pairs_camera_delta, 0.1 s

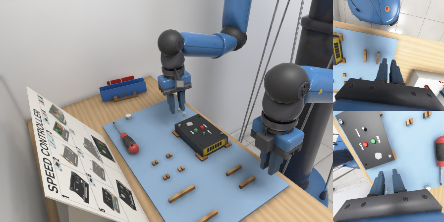R 35 -12 842, 10 82 57, -93 28 -24, 24. L 245 130 594, 10 81 57, 51 45 -73, 12. Camera 566, -10 -81 -57

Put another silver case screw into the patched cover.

R: position x=-3 y=-11 z=+18 rotation rx=-1.8 ry=-18.3 rz=-12.6 | L: position x=+0 y=+0 z=+0
